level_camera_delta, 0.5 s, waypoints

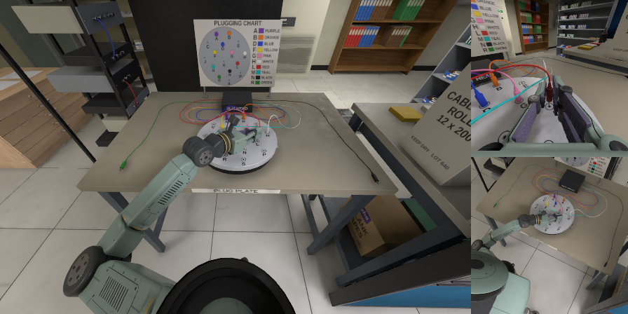R 77 383 511, 73 21 65, 67 -2 -74, 11. Base. Camera 1303, 0 71 70, 100 0 0

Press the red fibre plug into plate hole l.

R497512498500500500489
